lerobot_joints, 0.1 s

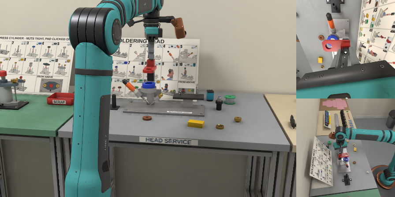R joints -15 6 81 0 92 70, 695 169 221, 0 1 -100, 82 57 1, 23. Camera -568 -568 468, 82 49 -28, 51 -86 0
{"j1.pos": -14.8, "j2.pos": 6.0, "j3.pos": 81.3, "j4.pos": 0.4, "j5.pos": 92.3, "j6.pos": 69.9, "grip.pos": 21}

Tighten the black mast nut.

{"j1.pos": -14.9, "j2.pos": 5.9, "j3.pos": 81.5, "j4.pos": -0.1, "j5.pos": 92.2, "j6.pos": 109.0, "grip.pos": 0}
